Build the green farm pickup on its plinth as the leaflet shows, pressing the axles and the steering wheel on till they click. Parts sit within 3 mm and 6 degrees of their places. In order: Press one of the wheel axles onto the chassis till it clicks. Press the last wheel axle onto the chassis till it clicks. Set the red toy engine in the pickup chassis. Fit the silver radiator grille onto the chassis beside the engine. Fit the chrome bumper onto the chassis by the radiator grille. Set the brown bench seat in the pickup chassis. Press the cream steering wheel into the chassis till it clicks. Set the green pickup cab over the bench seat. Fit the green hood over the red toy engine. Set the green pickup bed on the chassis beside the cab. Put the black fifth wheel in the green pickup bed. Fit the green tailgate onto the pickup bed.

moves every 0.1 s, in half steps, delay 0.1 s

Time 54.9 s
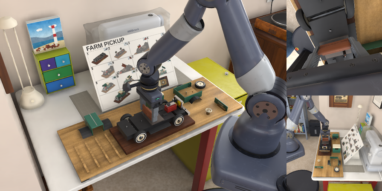C538 R504682452500600500449500586074e545553430

R502510501
R502508501
R502506501
hold
hold
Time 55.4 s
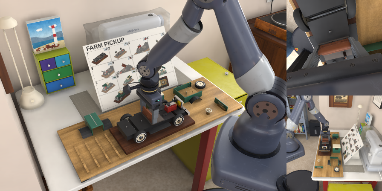C538 R504684452500600500449500586074e543554431

R502498501
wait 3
R502500501500500500510
R502500501500500500508
hold
hold
R500496500
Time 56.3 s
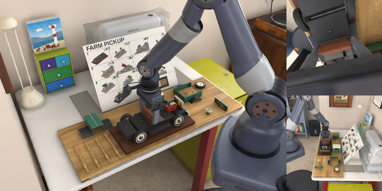C538 R504685452500600500449500586082e544554431

R500488500
R502472499
R502452499
R508438502500498500500
R522440510500492500500
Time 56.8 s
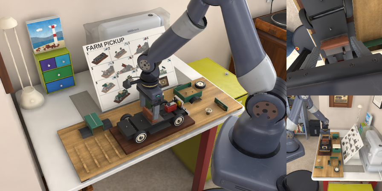C538 R505677452500600500449500586082e547551429

R545456518500486500460
R570476527500478500500
R587492531500472500500
R598500536500468500500
R600504537501466498500
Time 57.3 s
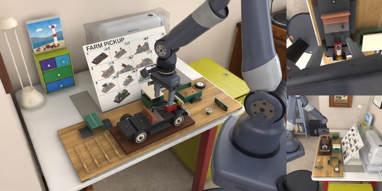C538 R521669458499600500434500575058e562544427

R601504539501466498500
R600506537500466500500
R598514536502466501500
R596526536502468499500
R590540534501470498500
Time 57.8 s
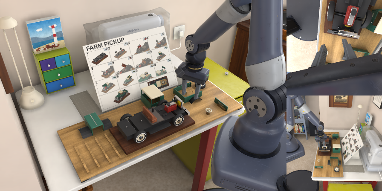C538 R549672468499600499413499550042e574542430

R584554533501472498500
R577564531502474499500
R564568523501478498500
R545568516501486498500
R526560511502492499500
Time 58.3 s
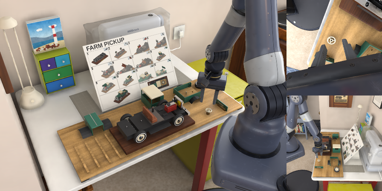C538 R569688475499600499404500528042e577548448

R512546503
R504528501
R500512500
hold
hold
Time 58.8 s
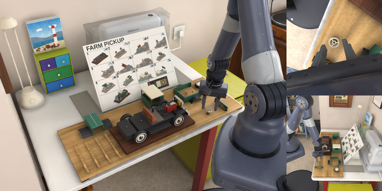C538 R571696476500600500403500525042e576555459

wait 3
R498500499
hold
hold
R500510494
R499518489500502500500
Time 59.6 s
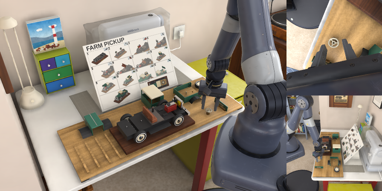C538 R571696476500600500403500526042e576555459

R498514491
hold
R500500500
R500500500500500500474
hold
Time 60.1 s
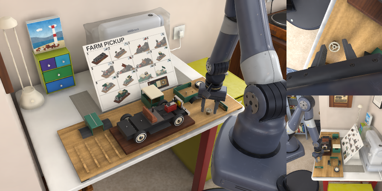C538 R571699475500600500404500526042e574557462

hold
hold
hold
hold
R500488500
R498476499
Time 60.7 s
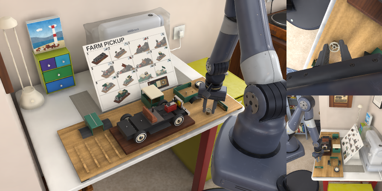C538 R571699475500600500404500526027e574557462

R490456497499504502500
R479440494499510502500
R459432489500520500500
R440432484498530499500
R425432480498536499500
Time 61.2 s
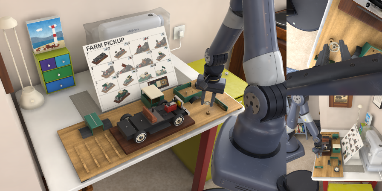C538 R566687474500600500406500534027e575548448

R419438479499538502500
R411450478499542502500
R407464477498546501500
R403484476498548501500
R397498475499550502500
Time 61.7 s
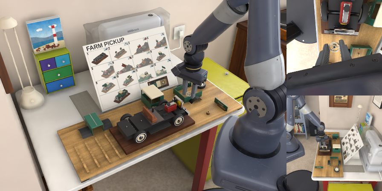C538 R545672469500600500423500563027e571542431

R397508475500550500500
R397512475499550502500
R409518478498544501500
R428522483498534501500
R455522490499522502500
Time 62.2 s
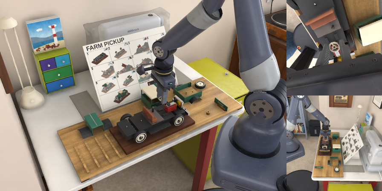C538 R516673462500600500463500593027e557547431

R477518494499512502500
R492510498500506500500
hold
hold
hold
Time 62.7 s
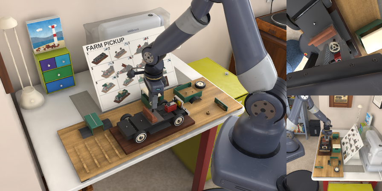C538 R509677460500600500474500597027e551550433

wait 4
R502500501498498499500
R502504499494496498500
R502506499
R502508501
R502510501498500499500
R502512501
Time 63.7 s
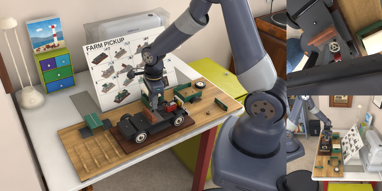C538 R509678460501600497472503596027e550551434

R502510501
hold
R502500501
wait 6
R502502501
R502506501
R502510501
R502512501
R502514501
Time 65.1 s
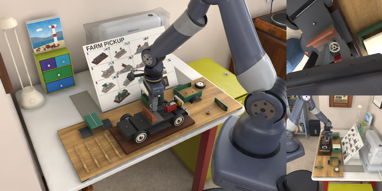C538 R509680460501600496472504596027e548552435

R504514501
R504512501
R504508501
R504502501
R504498501
R504496501
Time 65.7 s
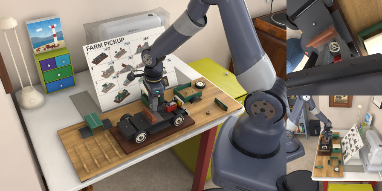C538 R509680460501600496472504596027e548553435

hold
hold
R502498501500500500500
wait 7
R502498501500500500510
R502498501500500500509
hold
hold
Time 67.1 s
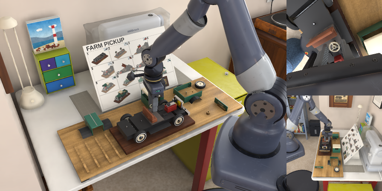C538 R509680460501600496472504596034e548553435

R500498500500500500540
R502488501500500500540
R503478505502498501540
R503472519502496501540
R502472538502492501540
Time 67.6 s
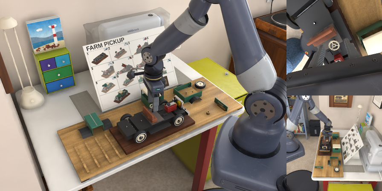C538 R509678461501600497472503596056e550551434

R502482565502486501534
R503494583502482501500
R504506596502480501500
R504514594503480503500
R502520579503484503500
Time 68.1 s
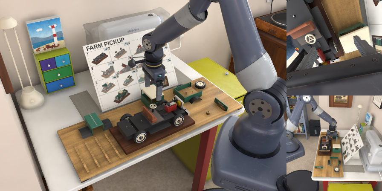C538 R510674479501600498459502591099e551554442

R501524558502488501500
R502522532
R502516515502498501500
R501508504
hold
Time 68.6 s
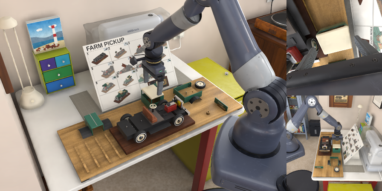C538 R510680493500600499450501587099e549560451

hold
hold
hold
R501508498
R501520498
R500532500
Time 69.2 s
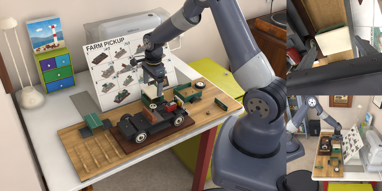C538 R510682493500600500450500587099e549561451

R502538501
R502540499
R502542499
R500532500
R500518500
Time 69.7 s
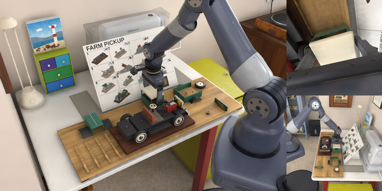C538 R510693493500600499450500587099e545566456

R502508499
R502502499
hold
R501498498500500500478
hold
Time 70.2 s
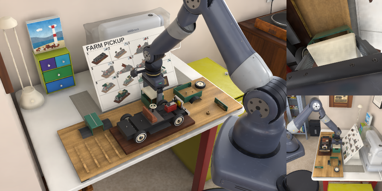C538 R510694493500600500450500587099e544568457

hold
hold
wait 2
R502486501
R502470501
R501448498
